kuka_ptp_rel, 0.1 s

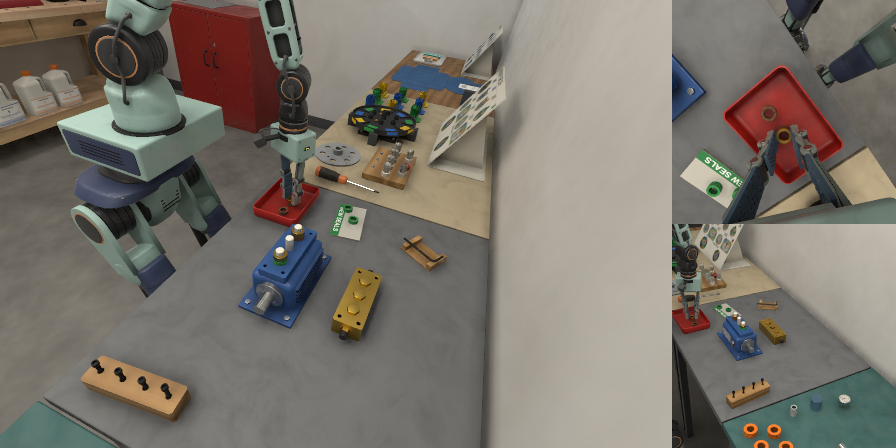R joints -21 28 -1 137 2 15 -49, 328 114 37, -1 0 -100, -92 38 1, 24. Torso joints 390. Base. Camera 651 -516 541, -22 73 -64, 92 37 10

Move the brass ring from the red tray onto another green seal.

PTP_REL {A1 -0.01, A2 -0.05, A3 -0.01, A4 0.01, A5 -0.01, A6 0.04, A7 0.01}
GRIP(17.7)
